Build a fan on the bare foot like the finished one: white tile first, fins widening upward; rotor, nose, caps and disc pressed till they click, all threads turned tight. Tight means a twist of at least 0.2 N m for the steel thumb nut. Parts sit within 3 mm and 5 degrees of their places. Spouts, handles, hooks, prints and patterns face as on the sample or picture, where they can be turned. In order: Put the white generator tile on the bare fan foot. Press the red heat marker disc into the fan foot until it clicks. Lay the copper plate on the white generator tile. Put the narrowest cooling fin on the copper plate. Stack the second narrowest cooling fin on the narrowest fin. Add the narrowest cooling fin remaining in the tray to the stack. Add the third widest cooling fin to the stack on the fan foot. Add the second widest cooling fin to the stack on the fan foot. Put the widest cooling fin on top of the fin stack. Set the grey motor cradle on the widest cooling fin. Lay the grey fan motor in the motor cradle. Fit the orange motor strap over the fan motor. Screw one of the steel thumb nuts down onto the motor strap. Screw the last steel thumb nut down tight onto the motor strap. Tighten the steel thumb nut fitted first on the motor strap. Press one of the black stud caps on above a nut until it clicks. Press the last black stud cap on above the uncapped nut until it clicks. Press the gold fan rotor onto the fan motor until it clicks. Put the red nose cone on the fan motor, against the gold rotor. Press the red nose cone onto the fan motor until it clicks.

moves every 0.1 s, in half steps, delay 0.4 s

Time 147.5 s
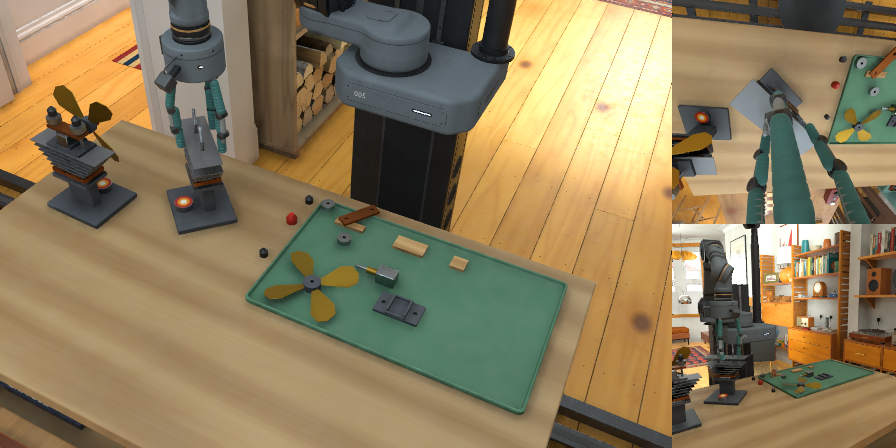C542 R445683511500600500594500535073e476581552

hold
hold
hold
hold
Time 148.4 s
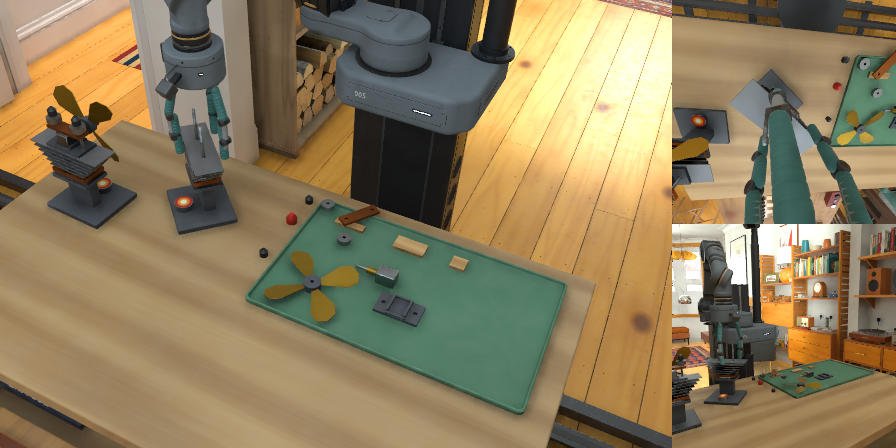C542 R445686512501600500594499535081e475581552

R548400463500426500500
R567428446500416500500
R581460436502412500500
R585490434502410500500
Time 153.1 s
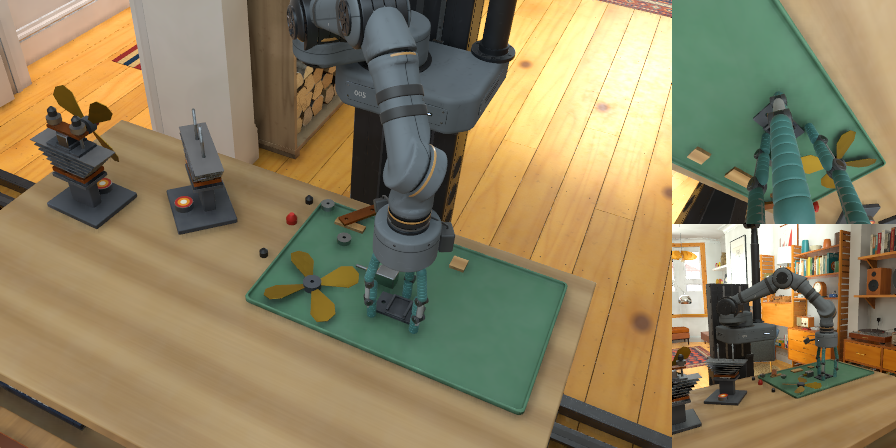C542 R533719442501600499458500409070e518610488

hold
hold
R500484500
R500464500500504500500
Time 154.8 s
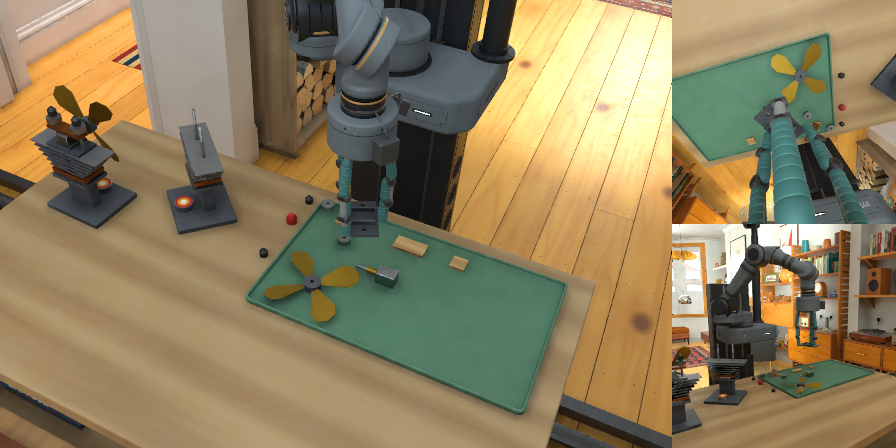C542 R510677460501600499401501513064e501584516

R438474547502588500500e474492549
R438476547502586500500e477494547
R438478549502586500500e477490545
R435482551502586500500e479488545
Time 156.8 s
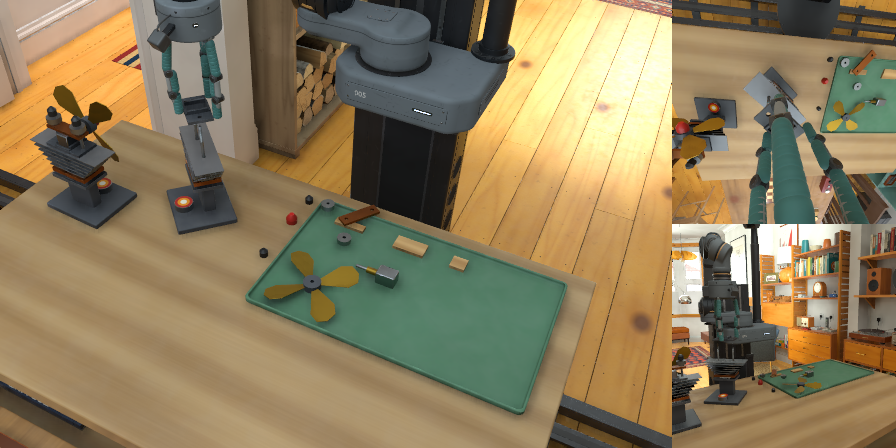C542 R445665512500600500594500535064e479577557

hold
hold
hold
R500502500
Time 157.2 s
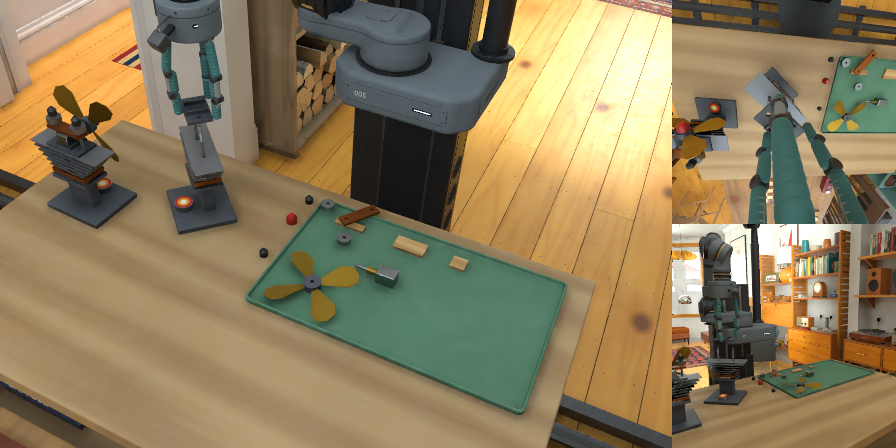C542 R445665512500600500594500535064e479577557

R500508500
R500510500
R500510500
R500510500
R500512500
R500512500
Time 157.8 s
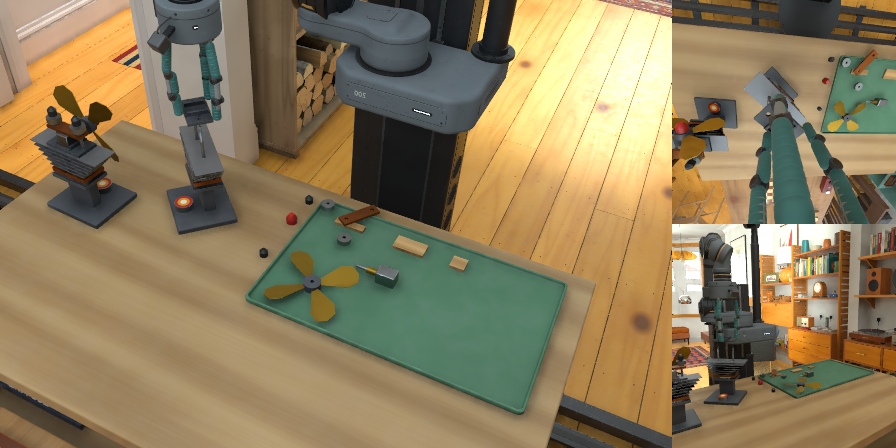C542 R444666512500600500593500536064e479577556

R500510500
R500510500
R500508500
hold
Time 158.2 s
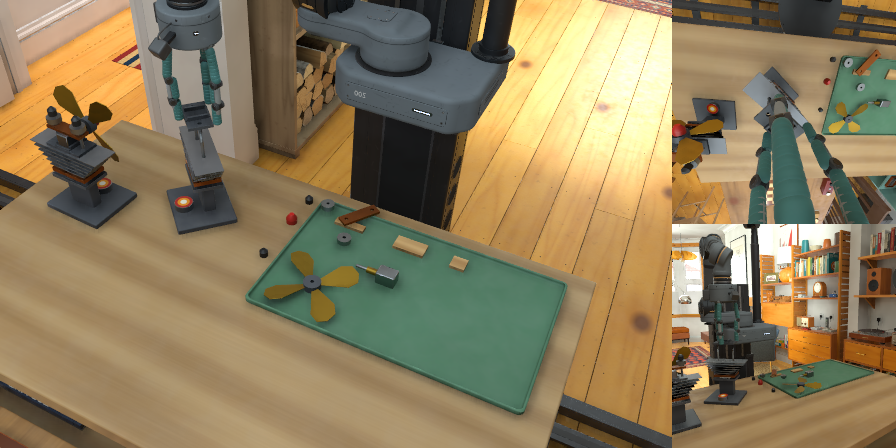C542 R444668512500600500593500536064e479577556

hold
R500516502
R500534502
R500548500
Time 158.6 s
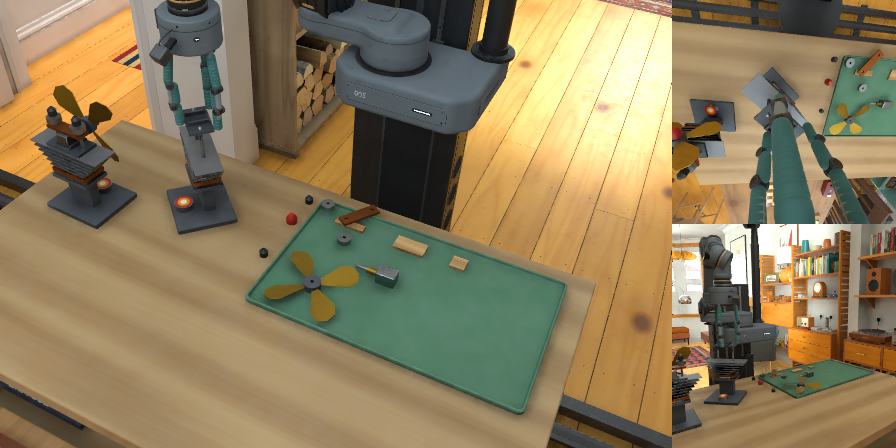C542 R444671511500600500593500536064e478578556

R500554500498500500500e491522495
R500546500e493516495
R502528502e496506497
R500512500e498502498
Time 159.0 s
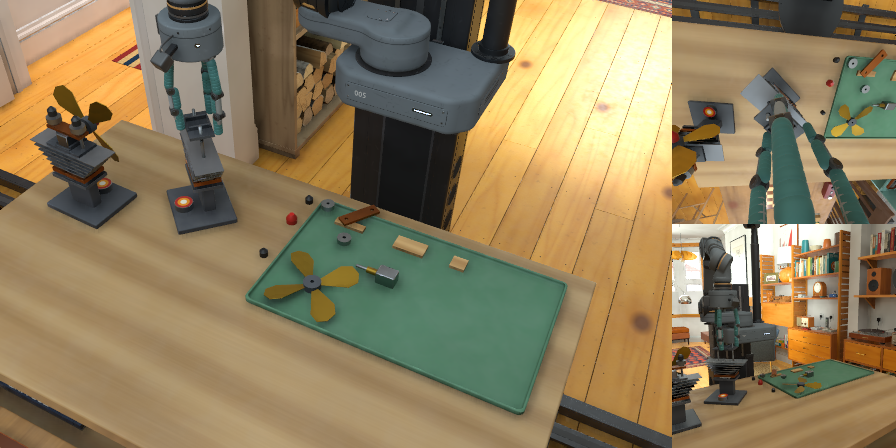C542 R444674512500600500593500536064e478579555

R500502498500500500510e498504498
R500500500500500500508
R500500500
R500500500
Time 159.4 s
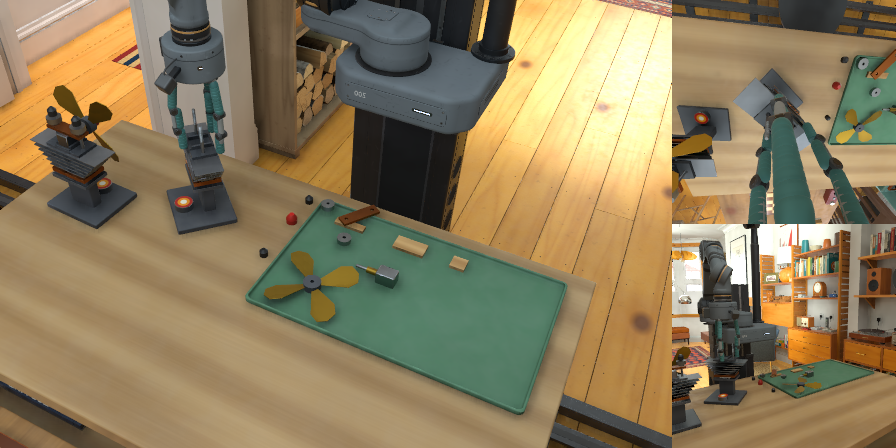C542 R444684512500600499593500536064e476582553

hold
hold
R500484500
R502466500500498500500
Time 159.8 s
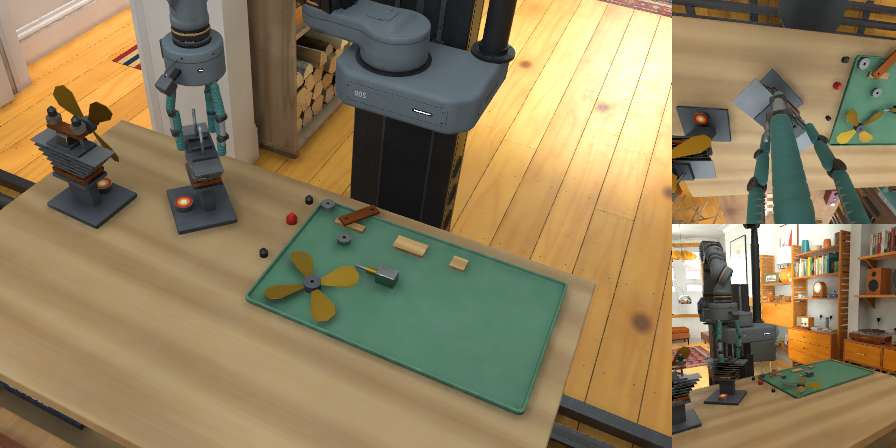C542 R444684512500600499593500536072e476582553

R509438495502486500500
R518416487502472500500
R545416471502458498500
R574434455505446497500
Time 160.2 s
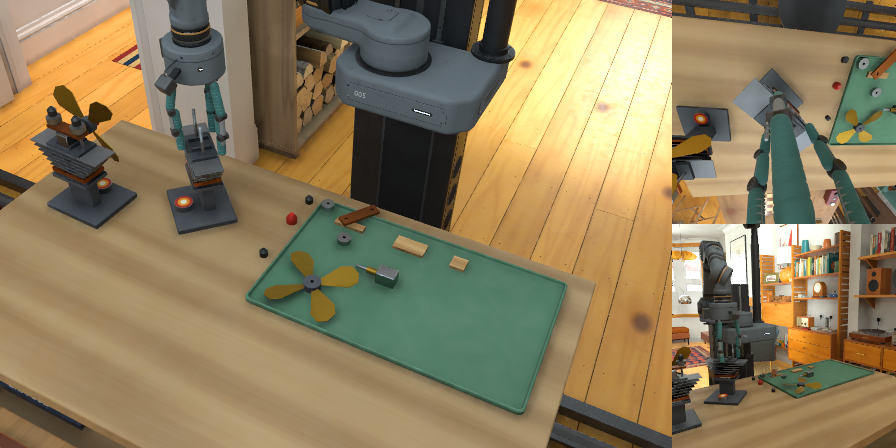C542 R444682512500600499593500536072e477581554

R594466442507436497500
R603496437505428497470
R605518437505424495500
R603530439505420493500
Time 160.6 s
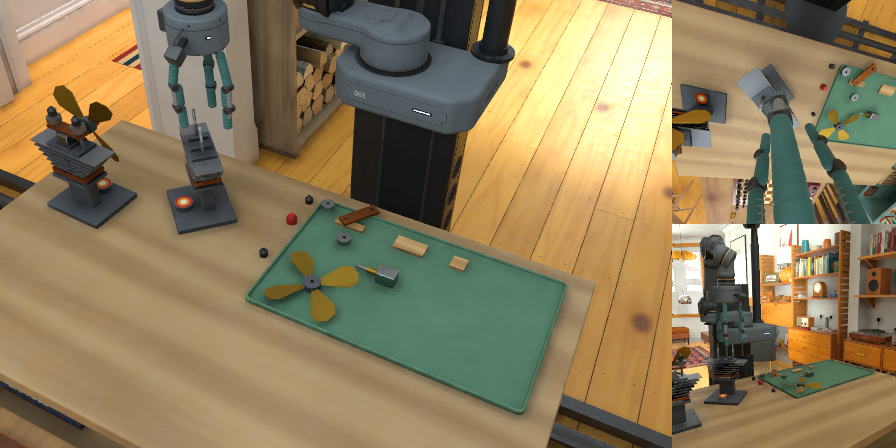C542 R451665507500600500582500558072e482576554

R598540440503420492500
R596546442501420492500
R591550445502418490500e529528430
R590554445502418490500e532534424
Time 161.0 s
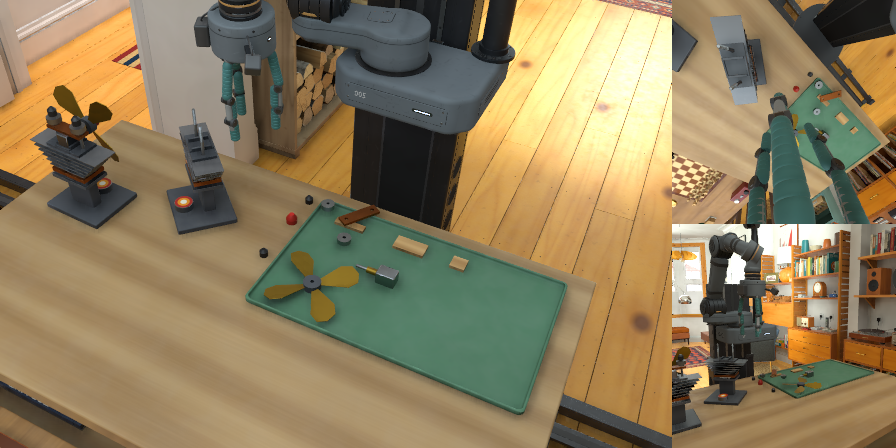C542 R474665493501600505539495592061e488576542

R590558443502420488500e534534422
R592562443500424488500e541538421
R590570445500428488500e543544422
R587572447500432488500e547552422
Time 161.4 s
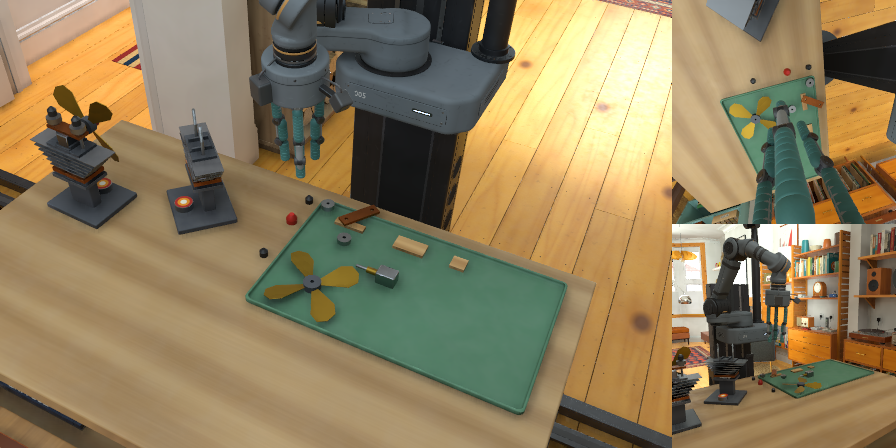C542 R492674482502600509485492599042e493580531

R577570449500444490500e543554430
R568566456497456491500
R550560467497468493500
R534550477497480495500
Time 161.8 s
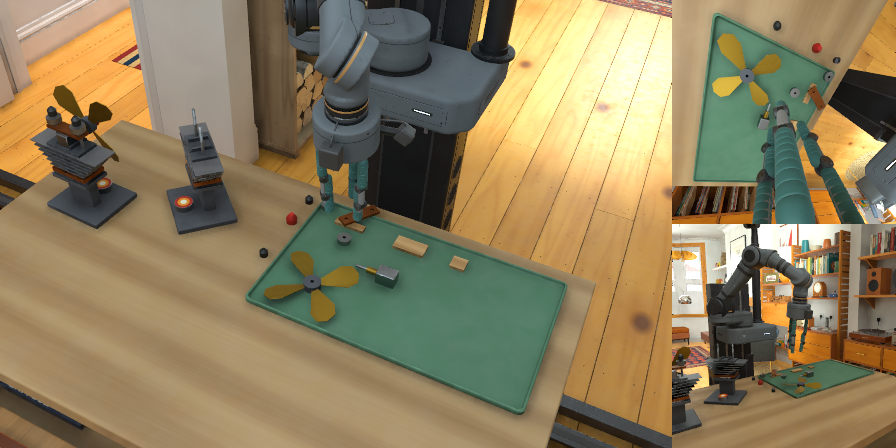C542 R512688470504599513432493573042e502589512

R514536486
R503522496498498498500
R498510500
R498504500
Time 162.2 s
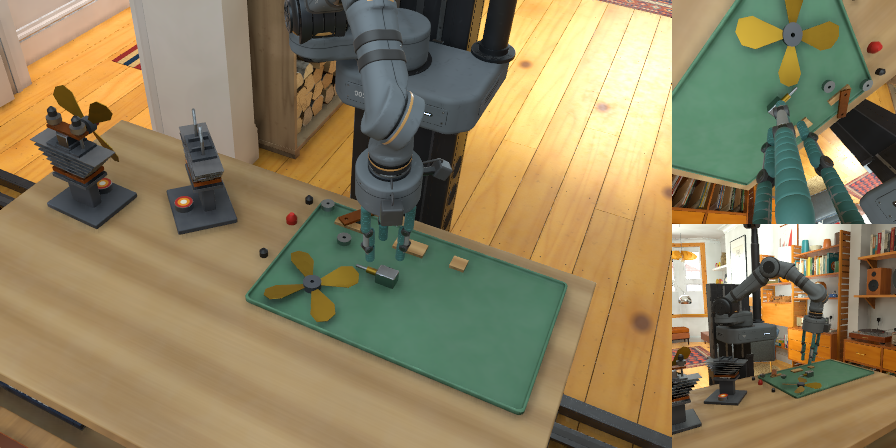C542 R528704460504599516409497542042e512602496

hold
hold
hold
R502500502495504495500
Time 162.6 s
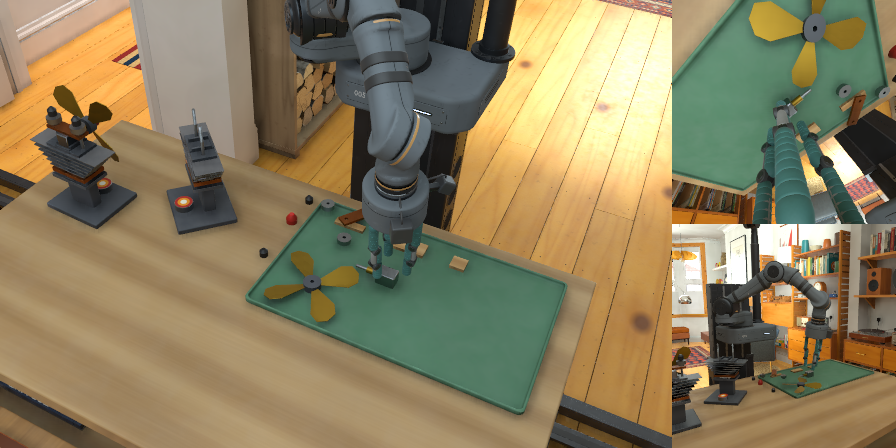C542 R529708459505599515408499539042e513604495

R505502505491508491500
R505502507491510491500
R505502505491508493500
R504502503
